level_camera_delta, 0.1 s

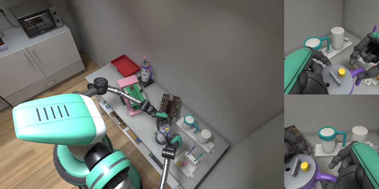R 205 1063 418, -22 80 56, 93 0 36, 14, tips 14 26 125, 15 67 125, 6 43 74, -10 40 66, -22 39 60. L 165 1047 479, 19 83 -52, -94 1 -34, 50, tips 15 -3 124, 14 -90 125, 6 -45 62, -10 -43 56, -22 -42 51. Base. Camera 1265, 1 81 59, 100 -1 0

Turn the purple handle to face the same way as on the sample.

R505500504501494501499t500501500i500500500m500500500r500500500l500500500 L500500500500500500485t500489500i502513501m500501501r500500500l500500500 B500500500
